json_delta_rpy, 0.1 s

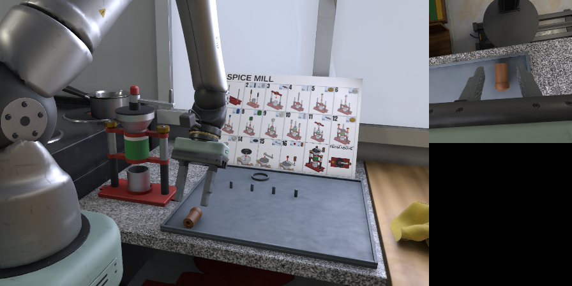R 377 -104 68, -50 4 -87, 6 100 1, 48. Camera -289 -352 414, 91 27 -30, 29 -96 1

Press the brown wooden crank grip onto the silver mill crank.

{"arm": {"position": {"x": 0.4, "y": 0.6, "z": -12.8}, "rotation": {"roll": -0.5, "pitch": 0.0, "yaw": 0.3}}}
